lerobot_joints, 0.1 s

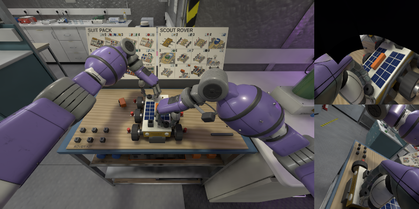R joints 72 37 -46 120 71 -79 -11, 427 -36 961, 3 1 -100, 26 96 2, 17, tips 15 30 125, 23 63 125, 6 62 125, -10 43 56. L joints 99 9 -51 39 88 -96 -84, 594 38 960, 1 0 -100, 35 94 1, 35, tips 15 -22 125, 23 -72 125, 7 -72 126, -10 -40 66. Torso joints 436. Base. Head 0 45. Camera 166 0 1322, 71 0 -70, 0 -100 0
{"right_j1.pos": 71.6, "right_j2.pos": 37.1, "right_j3.pos": -45.6, "right_j4.pos": 119.9, "right_j5.pos": 71.3, "right_j6.pos": -79.4, "right_j7.pos": -11.1, "right_grip.pos": 18, "right_thumb_x.pos": 15.0, "right_thumb_y.pos": 30.4, "right_thumb_z.pos": 124.8, "right_index_x.pos": 23.5, "right_index_y.pos": 62.7, "right_index_z.pos": 125.1, "right_middle_x.pos": 5.7, "right_middle_y.pos": 62.1, "right_middle_z.pos": 125.5, "right_ring_x.pos": -10.1, "right_ring_y.pos": 43.0, "right_ring_z.pos": 55.8, "left_j1.pos": 99.2, "left_j2.pos": 8.7, "left_j3.pos": -51.1, "left_j4.pos": 39.5, "left_j5.pos": 88.3, "left_j6.pos": -95.5, "left_j7.pos": -83.9, "left_grip.pos": 36, "left_thumb_x.pos": 14.9, "left_thumb_y.pos": -22.0, "left_thumb_z.pos": 124.9, "left_index_x.pos": 23.4, "left_index_y.pos": -71.8, "left_index_z.pos": 125.3, "left_middle_x.pos": 6.6, "left_middle_y.pos": -71.5, "left_middle_z.pos": 125.6, "left_ring_x.pos": -10.0, "left_ring_y.pos": -40.4, "left_ring_z.pos": 65.6, "t1.pos": 436.3, "forward.pos": 0.0, "left.pos": 0.0, "turn_left.pos": 0.0, "pan.pos": 0.1, "tilt.pos": 44.7}

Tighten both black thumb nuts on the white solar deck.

{"right_j1.pos": 71.5, "right_j2.pos": 37.1, "right_j3.pos": -45.6, "right_j4.pos": 119.8, "right_j5.pos": 71.2, "right_j6.pos": -79.3, "right_j7.pos": -11.2, "right_grip.pos": 2, "right_thumb_x.pos": 16.4, "right_thumb_y.pos": 46.6, "right_thumb_z.pos": 119.6, "right_index_x.pos": 22.6, "right_index_y.pos": 56.6, "right_index_z.pos": 123.3, "right_middle_x.pos": 5.7, "right_middle_y.pos": 52.6, "right_middle_z.pos": 121.6, "right_ring_x.pos": -10.0, "right_ring_y.pos": 43.0, "right_ring_z.pos": 55.7, "left_j1.pos": 99.2, "left_j2.pos": 8.7, "left_j3.pos": -51.1, "left_j4.pos": 39.4, "left_j5.pos": 88.3, "left_j6.pos": -95.5, "left_j7.pos": -83.9, "left_grip.pos": 36, "left_thumb_x.pos": 14.8, "left_thumb_y.pos": -22.1, "left_thumb_z.pos": 124.9, "left_index_x.pos": 23.3, "left_index_y.pos": -71.7, "left_index_z.pos": 125.3, "left_middle_x.pos": 6.6, "left_middle_y.pos": -72.4, "left_middle_z.pos": 125.5, "left_ring_x.pos": -9.9, "left_ring_y.pos": -40.4, "left_ring_z.pos": 65.8, "t1.pos": 436.3, "forward.pos": 0.1, "left.pos": -0.1, "turn_left.pos": 0.0, "pan.pos": 0.1, "tilt.pos": 44.7}
